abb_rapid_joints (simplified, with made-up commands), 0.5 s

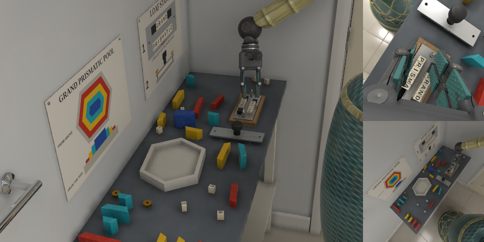R joints 140 38 23 107 -23 -63 66, 640 -239 953, -32 38 -87, 76 65 1, 35. Torso joints 562. Base. Camera -259 1017 1791, 60 -60 -52, -73 -68 -5
MoveAbsJ [140.3,38.5,22.7,107.1,-22.8,-62.9,66.5], v10, fine, tool0;
g_MoveTo 34.5;
Set_torso [562.4];
Set_base [0.0,0.0,0.0];

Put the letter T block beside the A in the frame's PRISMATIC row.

MoveAbsJ [132.6,23.8,39.1,109.2,-31.8,-75.3,41.8], v400, fine, tool0;
Set_base [-0.1,0.0,-0.1];
